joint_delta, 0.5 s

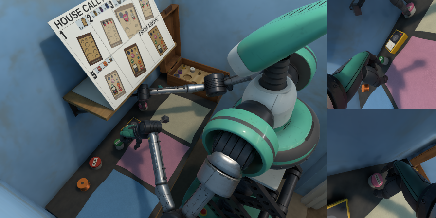R joints 57 -11 -52 56 -8 -98 84, 592 18 42, -1 -7 -100, 74 -67 4, 41, tips 15 9 124, 15 85 125, 7 44 74, -10 40 66, -21 40 59. L joints 9 48 -15 132 20 -82 24, 445 261 86, 4 26 -96, -99 16 0, 18, tips 15 -24 124, 15 -70 125, 6 -43 74, -10 -40 66, -21 -39 60. Torso joints 235. Base. Camera 7 572 912, 41 -51 -76, -80 -60 -3

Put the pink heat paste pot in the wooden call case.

R523501455456551528531501t500500500i500500500m500499499r500500500l500500500 L501500500500501499500501t500500500i500500500m500500500r500500499l500500500 B500500500
